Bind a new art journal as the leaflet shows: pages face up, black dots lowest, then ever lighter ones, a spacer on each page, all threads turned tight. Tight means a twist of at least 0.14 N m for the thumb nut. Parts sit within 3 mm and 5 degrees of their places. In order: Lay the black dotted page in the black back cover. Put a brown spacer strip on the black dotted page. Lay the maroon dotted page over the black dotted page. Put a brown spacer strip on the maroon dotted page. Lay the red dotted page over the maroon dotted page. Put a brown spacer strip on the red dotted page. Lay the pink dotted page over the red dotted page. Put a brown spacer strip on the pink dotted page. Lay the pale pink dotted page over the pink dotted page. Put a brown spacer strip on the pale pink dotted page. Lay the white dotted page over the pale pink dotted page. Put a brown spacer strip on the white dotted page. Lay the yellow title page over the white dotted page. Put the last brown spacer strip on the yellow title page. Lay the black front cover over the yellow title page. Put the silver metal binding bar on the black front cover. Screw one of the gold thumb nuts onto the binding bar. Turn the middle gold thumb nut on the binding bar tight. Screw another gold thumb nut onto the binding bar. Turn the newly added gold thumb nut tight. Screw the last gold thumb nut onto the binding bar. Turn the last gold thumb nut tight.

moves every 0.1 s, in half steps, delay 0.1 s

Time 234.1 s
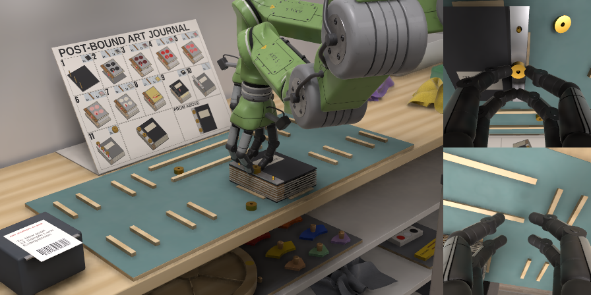C523 R515637621500600500553500585032t519476647i518524646m482524646r482476647e576569574 L512642568493599510419500441014t518516646i518486645m482495644r482505643e537579488

L508504499500560503500
L504504498500538503500
L503504497
L500504497500504500500
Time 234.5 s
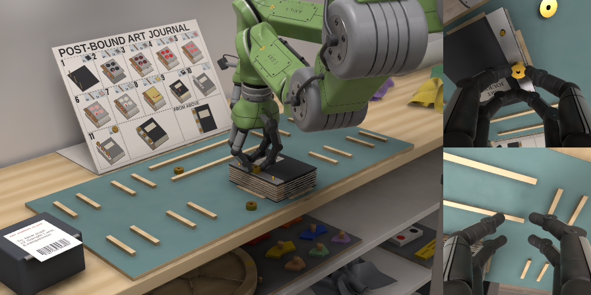C523 R515637621500600500553500585032t519476647i518524646m482524646r482476647e576569574 L513642569496599512405500470014t518516646i518486645m482495644r482505643e537580487

hold
hold
L501500498500500500500
hold
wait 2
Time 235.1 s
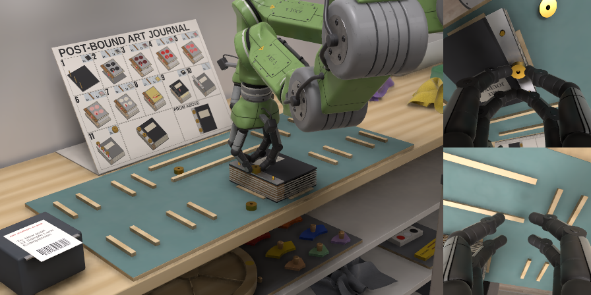C523 R515637621500600500553500585032t519476647i518524646m482524646r482476647e576569574 L513642569497599512404501471014t518516646i518486645m482495644r482505643e537580488

L501498498500500500500
hold
Lm500526483r500475484
Lm500525483r500476484
Lt500477489i500531483m500523484r500477485
Lt500488496i500516494m500510494r500490494
Lt500501500i500501500m500497500r500503500
Li500499500m500496500r500505500
L501500498t500501500i500499500m500495501r500505501
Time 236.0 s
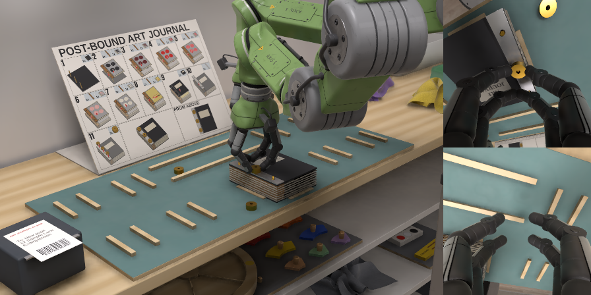C523 R515637621500600500553500585032t518476647i518524646m482524646r482476647e576569574 L513641569497599512404501470015t519517647i518486646m482494643r482506643e537580488

Lt500501499i500498499m500496500r500504500
Lt500503500i500497500m500496501r500504501
Lt500505500i500494501m500489502r500510502
Lt500504500i500493501m500489502r500510502
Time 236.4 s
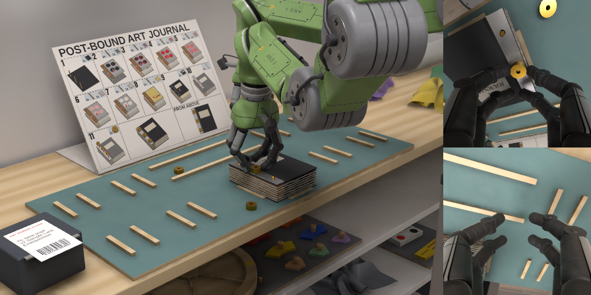C523 R515637621500600500553500585032t518476647i518524646m482524646r482476647e576569574 L513642569497599512404501471020t519519646i518483645m482489644r482511644e537580488

Lt500501500i500492501m500491502r500509502
Lt500499500i500493501
L501498498i500494501
L500494497
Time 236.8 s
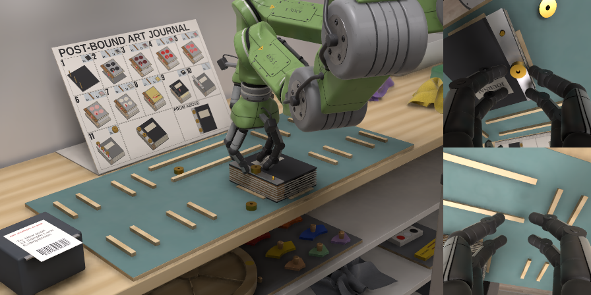C523 R515637621500600500553500585032t518476647i518524646m482524646r482476647e576569574 L513641569497599512404501471028t519522646i518478646m482479646r482521646e537580488

L497492497497486500500
L494492498491462498500i500502500
L494494498487446494500i500504500
L491496498484440491500
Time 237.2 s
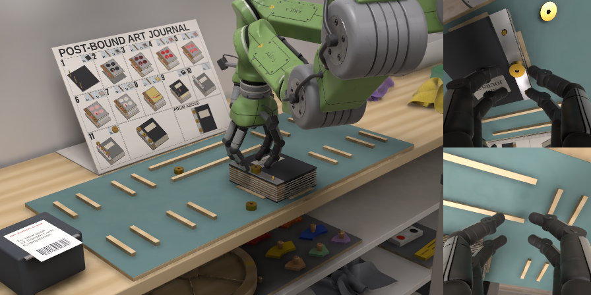C523 R515637621500600500553500585032t519476647i518524646m482524646r482476647e576569574 L512640568497600509409500460032t519522647i518474647m482478646r482522646e536579489

L491496495491438495500i500503500
L495496493502438504500
L499498489509440511500
L500498487511440515500
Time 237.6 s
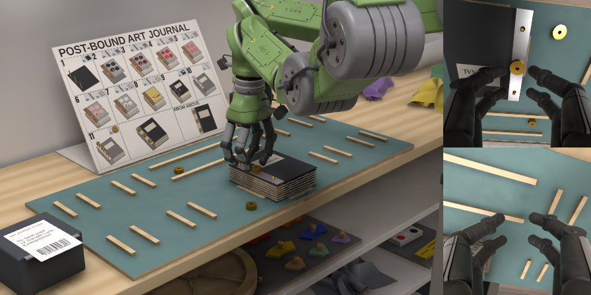C523 R515637621500600500553500585032t518476647i518524646m482524646r482476647e576569574 L510640568497600502435500424028t519522647i518478647m482478646r482522646e535576493

L501500490508456512500
L501506496503478505500
L500508500
hold
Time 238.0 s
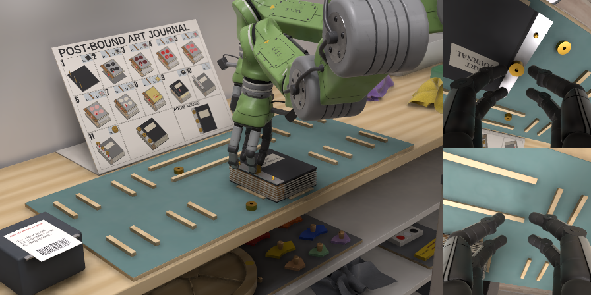C523 R515637621500600500553500585032t518476647i518524646m482524646r482476647e576569574 L510640566489599505461500408027t519522647i518478647m482478646r482522646e537576488

hold
hold
hold
hold
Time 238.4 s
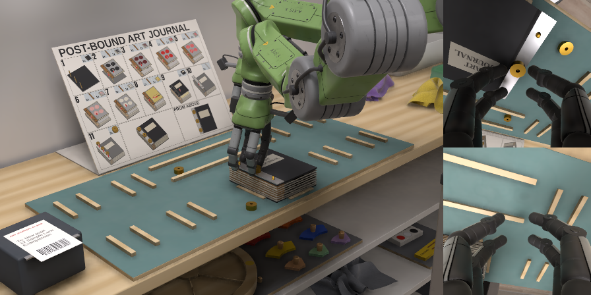C523 R515637621500600500553500585032t519476647i518524646m482524646r482476647e576569574 L510641566489599505461500408027t519522647i518478647m482478646r482522646e536576489

L501502498t500497500i500503500m500503500r500498500
L501504498t500491500i500509500m500508500r500492500
L501506498t500496500i500502500m500503500r500497500
L501506498t500493498i500511497m500510497r500490497
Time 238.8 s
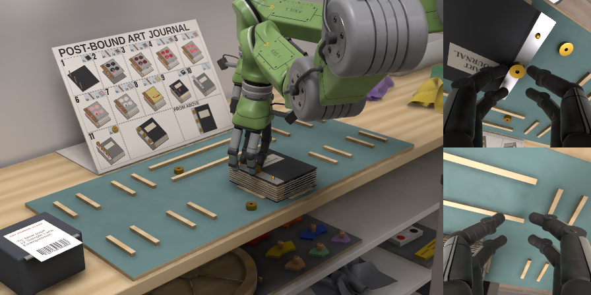C523 R515637621500600500553500585032t518476647i518524646m482524646r482476647e576569574 L510641566489599505461500408022t519519647i518481647m482481646r482520646e536577489

L500508497t500486493i500521490m500520490r500480491
Lt500477488i500532483m500531483r500470484
Lt500477488i500531483
Lt500477489i500532483m500521489r500479489
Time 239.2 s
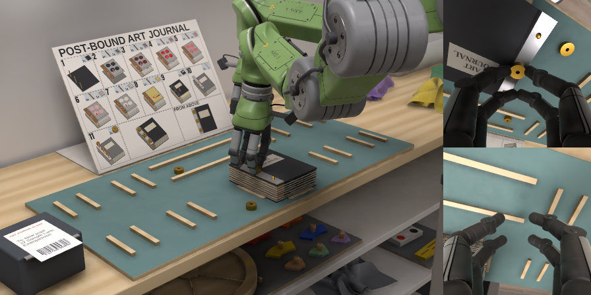C523 R515637621500600500553500585032t518476647i518524646m482524646r482476647e576569574 L510642566489599505461501408014t518516646i518485645m482495641r482506641e536577489

Lm500520489
L501504498499504502500
L503504500499524502500
L506506502499546502500
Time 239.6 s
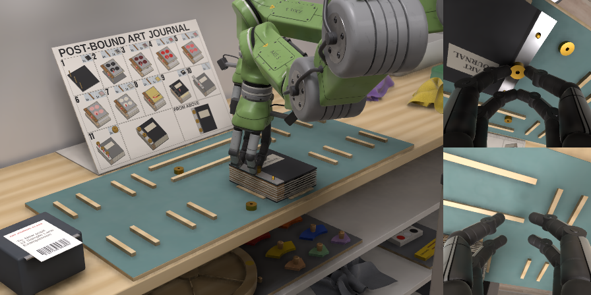C523 R515637621500600500553500585032t518476647i518524646m482524646r482476647e576569574 L510642566489599505458500409014t519515646i518485645m482495642r482505642e536577489

L507506504500560500500
L507506504500562500500
L509504502500562500500
L509504502499562502500
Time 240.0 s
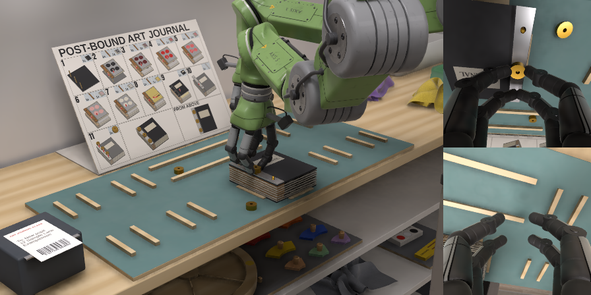C523 R515637621500600500553500585032t518476647i518524646m482524646r482476647e576569574 L511642568492599509426500433014t519515646i518485645m482495642r482505642e537578488

L509504502500562503500
L508502499502558501500
L507502498500538500500
L503502497500516500500
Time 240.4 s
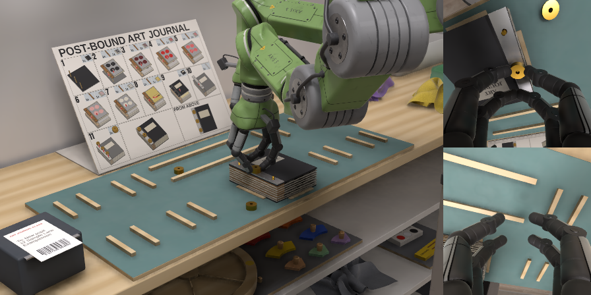C523 R515637621500600500553500585032t518476647i518524646m482524646r482476647e576569574 L513642569496599512405500468014t519515646i518485645m482495642r482505642e537579487

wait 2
Lt500482492i500525488m500516491r500484491
Lt500494498i500509497m500506498r500494498
Lt500501500i500499500m500499500r500501500
Lt500501500i500499500m500499500r500501500
Lt500502499i500498500m500499499r500501499
Lt500502500m500498500r500502500
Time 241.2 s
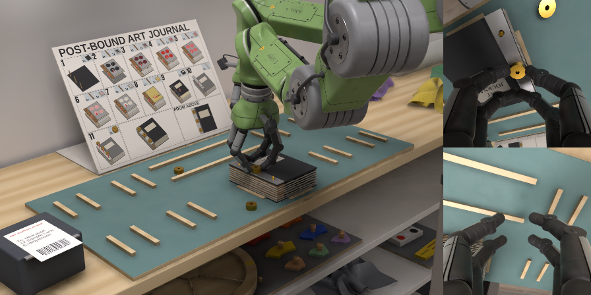C523 R515637621500600500553500585032t519476647i518524646m482524646r482476647e576569574 L513642569496599512404500471018t519517646i518484645m482493642r482507643e537579487

Lt500503500i500497501m500498500r500502500
L501502498t500502500i500497501
Lt499500500i500496501
L501496498t500499500
L500490497498496499500i500496501
L497488497494476498500m500498500r500502500
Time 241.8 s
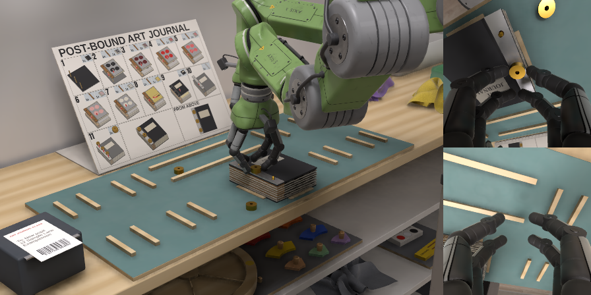C523 R515637621500600500553500585032t518476647i518524646m482524646r482476647e576569574 L513641569497599512404500471022t519519646i518481645m482491642r482509643e537579487

L494492498488454495500t500501500i500500501m500492502r500507502
L493494499485442493500t500502501i500500501m500490503r500509503
L493496496488440492500i500500501m500491503r500509503
L494496495496440499500m500494503
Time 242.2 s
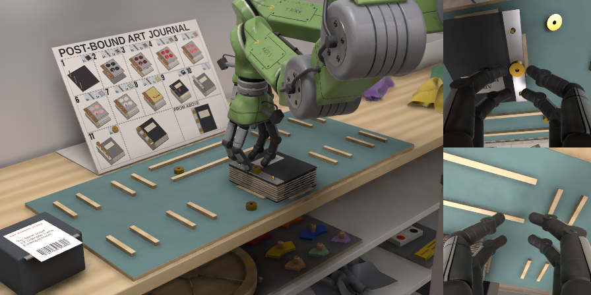C523 R515637621500600500553500585032t518476647i518524646m482524646r482476647e576569574 L511640568498600503419500442025t519520646i518479646m482484644r482516645e535577492

L498498490505440507500i500499500r500504501
L499498489510440513500m500498501
L499498489510444513500t499501500m500499500
L501502493506464508500
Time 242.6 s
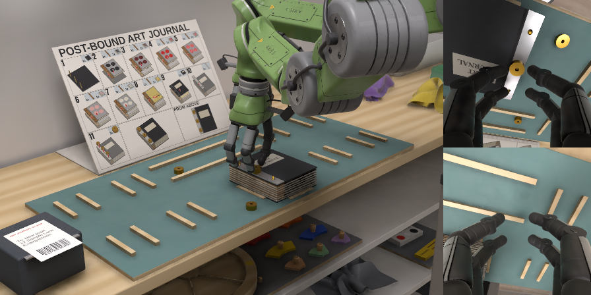C523 R515637621500600500553500585032t518476647i518524646m482524646r482476647e576569574 L510640567492600504451499413026t519521647i518479646m482479647r482521646e536575490

L500508497
L500506500502498501500
hold
hold
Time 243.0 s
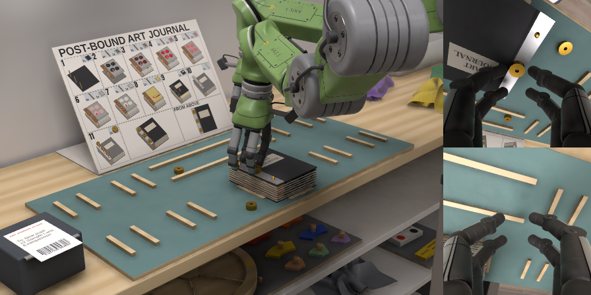C523 R515637621500600500553500585032t518476647i518524646m482524646r482476647e576569574 L510641566489599505461500408027t518522647i518478646m482479646r482521646e536576489

hold
L501502498t500497500i500502500m500502500r500499500
L501504498t500492500i500507500m500508500r500493500
L501506498t500496500i500503500m500502500r500498500
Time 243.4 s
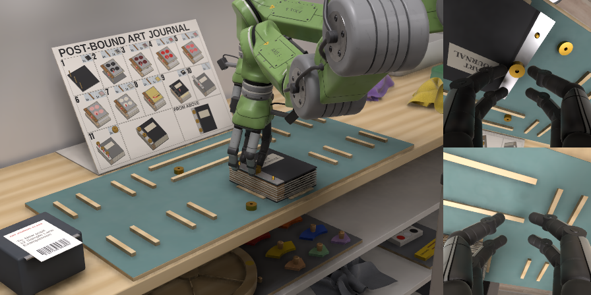C523 R515637621500600500553500585032t519476647i518524646m482524646r482476647e576569574 L510641566489599505461500408025t518520647i518479646m482480646r482521646e537576488

L501504498t500493498i500510497m500511497r500490497
L501506498t500485493i500521491m500521490r500479491
L501508498t500477488i500532483m500532482r500469483
Lt500477488i500531484m500525485r500474486
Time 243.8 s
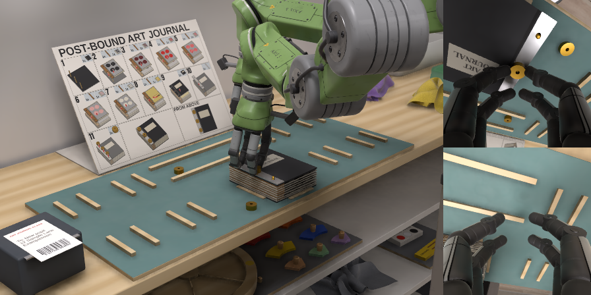C523 R515637621500600500553500585032t518476647i518524646m482524646r482476647e576569574 L510642566489599505461501408015t518516646i518485645m482494642r482507642e537576488

Lt501476488i500531484m500521488
hold
L501504498499504502500
L503504500499524502500
